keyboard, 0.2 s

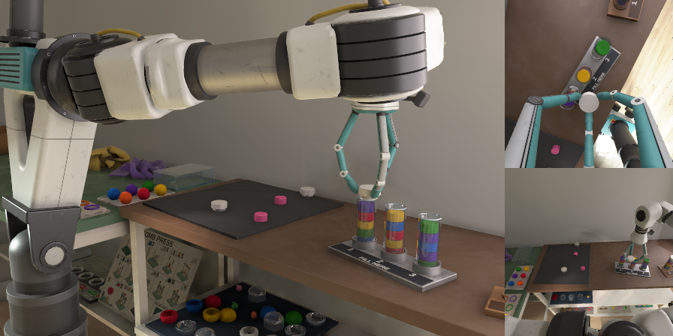R 218 244 944, -1 100 1, -79 0 -61, 36, tips 0 -24 199, 21 12 199, -21 12 199. Base. Camera 388, 0 21 98, 100 0 0

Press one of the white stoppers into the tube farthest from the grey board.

> d40 r6 s29 x14
